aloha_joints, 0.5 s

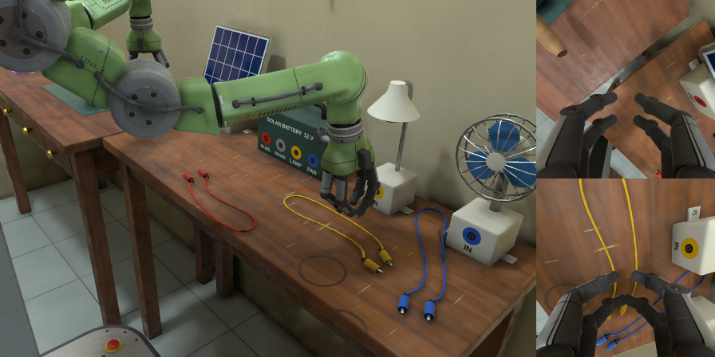R joints 25 -24 64 58 146 105 131, 468 -380 67, 18 -9 -98, 97 -15 19, 16, tips 18 -16 147, 18 16 147, -18 4 144, -18 -6 144. L joints 23 -29 85 48 137 124 -105, 447 354 135, 6 2 -100, 78 -63 3, 24, tips 18 20 147, 18 -20 147, -18 -20 147, -18 20 146. Torso joints 737. Base. Camera -147 -829 522, 59 66 -47, 76 -66 2
[0.406, -0.510, 1.476, 0.840, 2.385, 2.169, -1.840, 0.19, 0.018, 0.020, 0.147, 0.018, -0.020, 0.147, -0.018, -0.020, 0.147, -0.018, 0.020, 0.146, 0.439, -0.412, 1.119, 1.015, 2.557, 1.837, 2.280, 0.13, 0.018, -0.016, 0.147, 0.018, 0.016, 0.147, -0.018, 0.004, 0.144, -0.018, -0.006, 0.144, 0.737, 0.000, 0.000, 0.000]

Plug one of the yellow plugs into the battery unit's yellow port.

[0.406, -0.509, 1.476, 0.840, 2.386, 2.169, -1.840, 0.19, 0.018, 0.020, 0.147, 0.018, -0.020, 0.147, -0.018, -0.020, 0.147, -0.018, 0.020, 0.147, 0.564, -0.153, 1.022, 0.824, 2.522, 1.936, 2.412, 0.19, 0.018, -0.020, 0.147, 0.018, 0.020, 0.147, -0.018, 0.022, 0.147, -0.018, -0.022, 0.147, 0.737, 0.000, 0.000, 0.000]
